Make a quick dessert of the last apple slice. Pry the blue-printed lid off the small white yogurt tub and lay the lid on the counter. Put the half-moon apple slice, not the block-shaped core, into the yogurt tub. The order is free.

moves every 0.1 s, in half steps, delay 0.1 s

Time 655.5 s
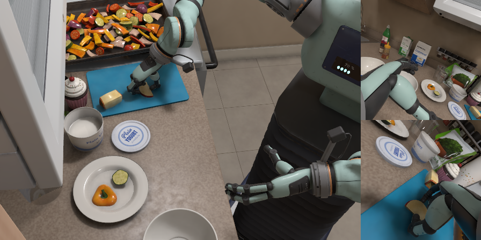C553 R487702425498600499407498462018t513516591i514556591m505537556e531649504 L541655342431536563568500574081t513521597i518401598m503400599e648681317

R523496448500510500500
R523496451500510500500m500500501 L503498500
R519496461500506500500m500500501
R514498472500504500500m500500501
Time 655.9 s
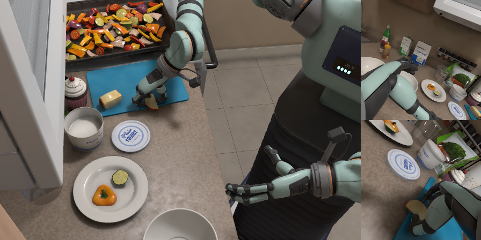C553 R492702414498600500405498469018t514516591i514556591m505537557e523655495 L541655341431536563568500574081t513521597i518401598m503400599e648681317

R509502487m500500501
R505508497t499500500
R503512500t499501499i500498500
R503512500
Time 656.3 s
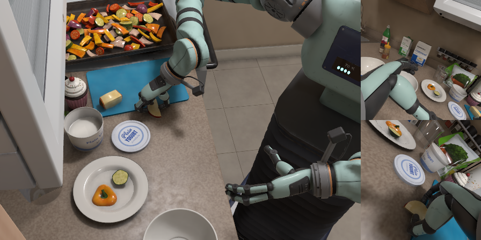C553 R493703411498600500405498470018t513516591i514556591m505537558e522658493 L541655341431536563568500574081t513521597i518401598m503400599e648681317

R501498501e497494500
R501488501
R501474501
R501460501
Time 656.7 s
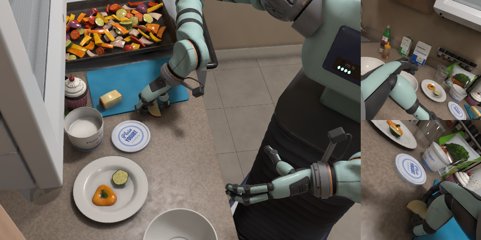C553 R493703411498600500405498470018t513516590i514556592m505537558e521656494 L541655341431536563568500574081t513521597i518401598m503400599e648681317

R496450496497502503500
R484444488497502506500
R463446478498500511500
R446452468495500517500
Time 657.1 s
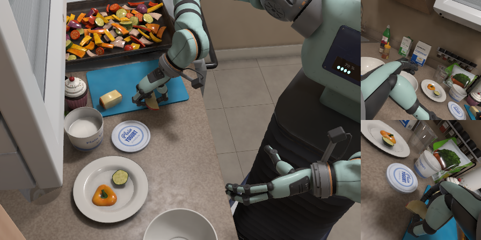C553 R489692409495600498404495471018t513516590i514556592m505537558e517651491 L541655341431536563568500574081t513521597i518401598m503400599e648681317

R439456464494500519500
R439458464494500519500
R437464462494500519500
R437472462494500519500
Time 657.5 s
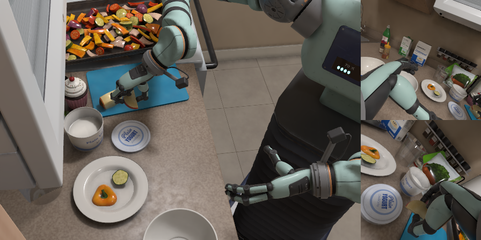C553 R475683401482598494406481472018t513516590i514556592m505537558e510651484 L541655341431536563568500574081t513521597i518401598m503400599e648681317

R438482461495498517500
R438488461497498516500
R437494462495500514500
R440498465495500514500
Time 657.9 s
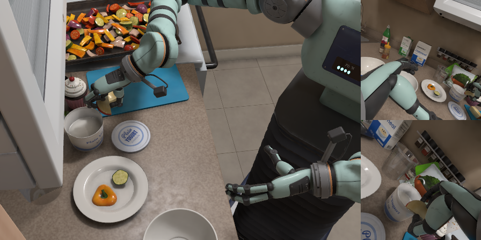C553 R460680392471595491409469472018t513516590i514556592m505537558e506654475 L541655341431536563568500574081t513521597i518401598m503400599e648681317

R453498471495500512500
R469496480496500507500
R487496491
R500498497500498503500
